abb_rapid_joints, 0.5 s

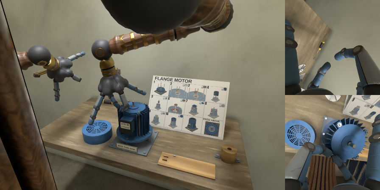R joints 13 87 -108 119 72 -85 -130, 490 57 193, 16 -12 -98, -51 -86 2, 11, tips 0 -15 163, 145 0 159, 0 16 163, -146 0 158. L joints 97 60 -111 146 5 -81 -49, 581 410 290, 78 26 -57, -6 94 34, 24, tips 0 22 163, 144 0 160, 0 -22 163, -146 0 157. Torso joints 419. Base. Camera -138 -316 569, 85 35 -39, 37 -93 -2
T_ROB_R: MoveAbsJ [13.0,87.5,-108.4,119.0,71.6,-84.7,-130.0], vmax, fine, tool0;
T_ROB_R: g_MoveTo 11.5;
T_ROB_R: Set_thumb [0.0,-15.4,163.0];
T_ROB_R: Set_index [145.0,0.0,158.5];
T_ROB_R: Set_middle [0.4,15.7,163.1];
T_ROB_R: Set_ring [-145.6,0.0,157.7];
T_ROB_L: MoveAbsJ [97.4,59.6,-111.4,145.5,5.0,-81.0,-48.7], vmax, fine, tool0;
T_ROB_L: g_MoveTo 24.3;
T_ROB_L: Set_thumb [0.0,21.8,163.0];
T_ROB_L: Set_index [143.5,0.0,159.8];
T_ROB_L: Set_middle [-0.2,-22.1,162.8];
T_ROB_L: Set_ring [-146.0,-0.1,157.4];
Set_torso [419.2];
Set_base [0.0,0.0,0.0];

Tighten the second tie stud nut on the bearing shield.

T_ROB_R: MoveAbsJ [13.0,87.4,-108.5,119.0,71.5,-84.7,-130.0], vmax, fine, tool0;
T_ROB_R: g_MoveTo 0.0;
T_ROB_R: Set_thumb [0.0,-10.6,161.9];
T_ROB_R: Set_index [145.2,0.0,158.1];
T_ROB_R: Set_middle [0.5,6.2,161.1];
T_ROB_R: Set_ring [-146.0,0.0,158.1];
T_ROB_L: g_MoveTo 24.6;
T_ROB_L: Set_thumb [0.0,21.8,163.1];
T_ROB_L: Set_index [146.4,0.0,157.0];
T_ROB_L: Set_middle [-0.6,-22.4,162.8];
T_ROB_L: Set_ring [-146.1,-0.1,157.4];
Set_base [0.1,-0.1,0.0];
